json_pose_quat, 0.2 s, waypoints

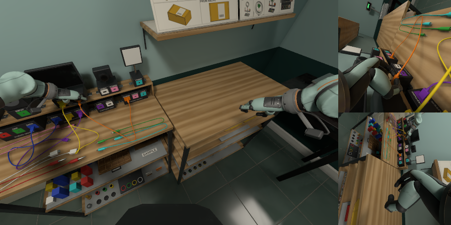R 438 -294 1027, 40 -16 -90, 37 93 0, 14, tips 14 20 91, 14 58 92, 6 36 62. L 573 428 940, 32 14 -94, -39 92 1, 2, tips 15 -29 90, 15 -49 91, 5 -37 53. Base. Head 0 41. Camera 142 0 1366, 66 0 -75, 0 -100 0
{"right": {"position": [0.438, -0.294, 1.027], "rotation": [0.219, 0.184, 0.957, -0.042], "gripper": 0.014, "thumb": [0.014, 0.020, 0.091], "index": [0.014, 0.058, 0.092], "middle": [0.006, 0.036, 0.062]}, "left": {"position": [0.573, 0.428, 0.940], "rotation": [0.176, -0.195, 0.964, 0.039], "gripper": 0.002, "thumb": [0.015, -0.029, 0.090], "index": [0.015, -0.049, 0.091], "middle": [0.005, -0.037, 0.053]}, "base": [0.000, 0.000, 0.000], "head": [0.000, 0.721]}

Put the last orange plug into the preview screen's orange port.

{"right": {"gripper": 0.015, "middle": [0.006, 0.036, 0.063]}, "left": {"position": [0.575, 0.430, 0.939], "rotation": [0.176, -0.195, 0.964, 0.040], "gripper": 0.000, "thumb": [0.015, -0.036, 0.087], "index": [0.016, -0.043, 0.088]}}
